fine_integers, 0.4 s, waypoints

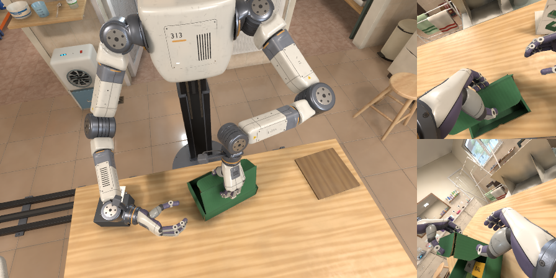R 544 -142 973, -27 95 -14, 96 27 0, 52, tips 15 13 124, 21 80 125, 4 80 125, -12 81 122, -27 83 109. L 478 11 994, -30 -30 -90, -89 -24 38, 59, tips 15 -7 124, 21 -81 126, 4 -82 125, -13 -82 122, -28 -79 109. Base. Camera 804 -64 1762, -56 8 -82, 19 98 -4
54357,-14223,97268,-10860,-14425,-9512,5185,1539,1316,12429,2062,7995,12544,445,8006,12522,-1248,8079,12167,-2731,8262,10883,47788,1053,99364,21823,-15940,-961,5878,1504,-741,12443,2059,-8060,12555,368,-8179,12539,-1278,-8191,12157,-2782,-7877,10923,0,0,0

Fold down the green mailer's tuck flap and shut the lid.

54255,-14185,97251,-10735,-14334,-9499,5168,1520,1288,12419,2060,7978,12558,423,8002,12478,-1242,8034,12170,-2737,8277,10881,44644,450,97529,23489,-17366,1460,4140,1605,-1649,12444,2059,-7775,12554,366,-7941,12540,-1275,-8163,12154,-2775,-7861,10924,5,-79,-2
